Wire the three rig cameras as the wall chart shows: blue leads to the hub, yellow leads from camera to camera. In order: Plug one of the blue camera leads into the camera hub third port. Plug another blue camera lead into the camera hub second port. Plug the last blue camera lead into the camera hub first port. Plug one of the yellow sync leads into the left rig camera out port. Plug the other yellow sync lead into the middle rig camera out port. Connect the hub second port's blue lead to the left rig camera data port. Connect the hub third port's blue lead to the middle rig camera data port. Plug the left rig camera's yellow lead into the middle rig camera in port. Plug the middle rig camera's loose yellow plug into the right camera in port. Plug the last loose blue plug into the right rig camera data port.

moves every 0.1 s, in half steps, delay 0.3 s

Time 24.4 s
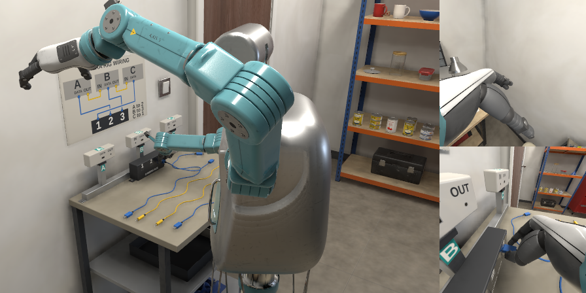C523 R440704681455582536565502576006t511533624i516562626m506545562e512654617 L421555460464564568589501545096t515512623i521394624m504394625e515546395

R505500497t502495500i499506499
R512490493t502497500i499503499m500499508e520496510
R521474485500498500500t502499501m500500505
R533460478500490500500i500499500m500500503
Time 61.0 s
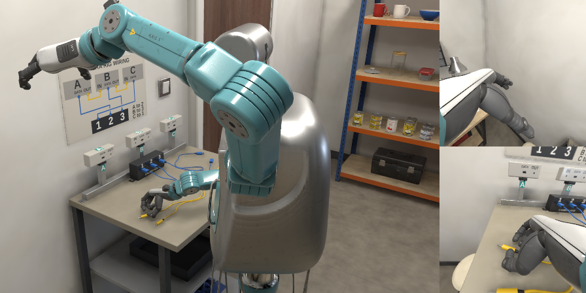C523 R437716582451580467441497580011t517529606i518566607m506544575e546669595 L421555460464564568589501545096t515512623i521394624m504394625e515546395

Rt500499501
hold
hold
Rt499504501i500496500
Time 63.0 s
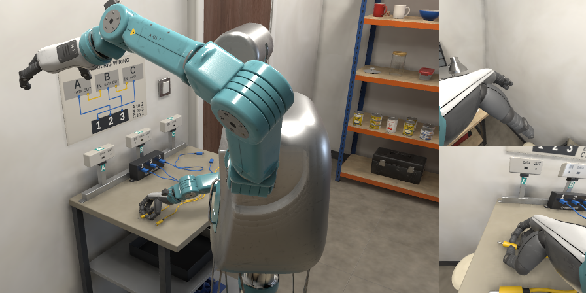C523 R436719582450580467440497580000t518535605i521556608m506544570e545670594 L421555460464564568589501545096t515512623i521394624m504394625e515546395

R501500502m500500497
R495482509
R487460515501502498500m500500497
R479442521495514496500t501510496i502490494m500501498
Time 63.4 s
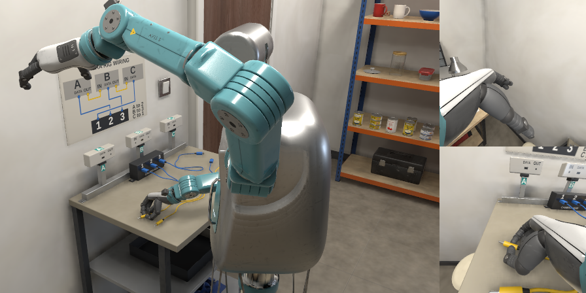C523 R436719582450580467440497580000t518535605i519555608m506544566e545670594 L421555460464564568589501545096t515512623i521394624m504394625e515546395

R475436524489528495500t501505498i501494497m500501498
R471440529487536494500e457514484
R465448536488536492500t501507497i501492496
R458462546488536492500t501509496i502491495
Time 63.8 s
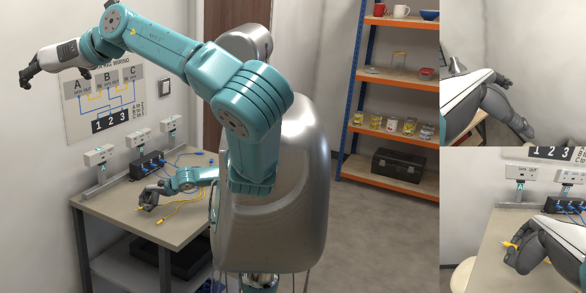C523 R433710585450580468446500584000t518535606i519555608m506545563e543669596 L421555460464564568589501545096t515512623i521394624m504394625e515546395

R455474550486536492500t501506497i501494496
R459474551488538492500
R463464550488538492500t501507496i501492495
R468454547488536492500t502509496i502491495
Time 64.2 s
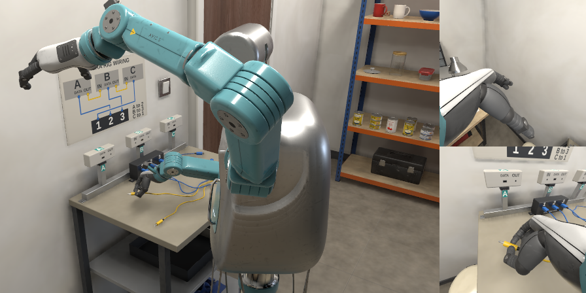C523 R425700594446580474470511595000t518535606i519555608m506545562e533672592 L421555460464564568589501545096t515512623i521394624m504394625e515546395

R472448546488536492500t501506498i501494497
R477444543488538492500e424480497
R480444542488538492500i501494496
R479446546488536492500
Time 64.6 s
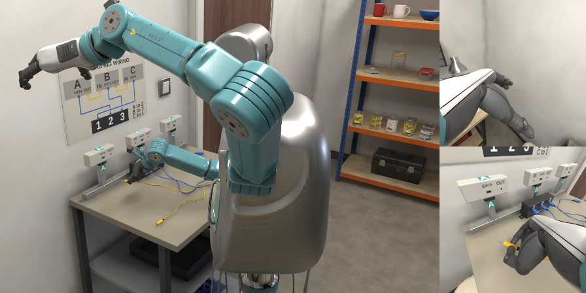C523 R418692604444581481496521598000t518535606i519555608m506545562e517672589 L421555460464564568589501545096t515512623i521394624m504394625e515546395

R478454550486536492500
R475470557488538492500
R474488561488538492500
R469508564488534492500t501506497i501493496
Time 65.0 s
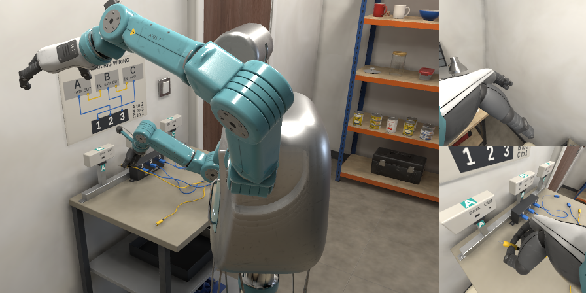C523 R413681614445582488524530592000t518535606i519555608m506545562e501667588 L421555460464564568589501545096t515512623i521394624m504394625e515546395

R466518561489530495500t502508496i502492495
R471514544495520496500t502509495i502490494
R479506523t502511494i502489493
R489502509t502512493i503488492
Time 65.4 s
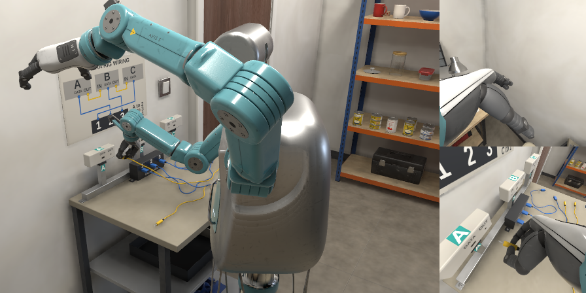C523 R408680627447585493548536580000t518535606i519555608m506545562e487659590 L421555460464564568589501545096t515512623i521394624m504394625e515546395

Rt501508496i501491494
Rt501506498i500493496
hold
hold
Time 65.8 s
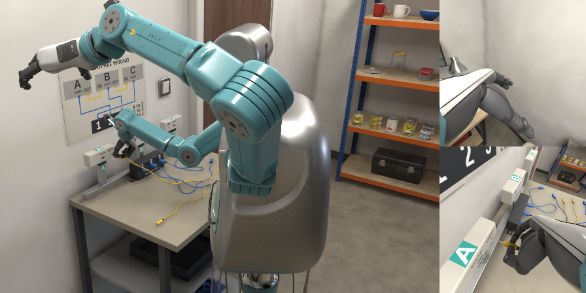C523 R404682631448585495553537576000t518536606i519555608m506545562e481653591 L421555460464564568589501545096t515512623i521394624m504394625e515546395

Rt501506497
hold
hold
hold
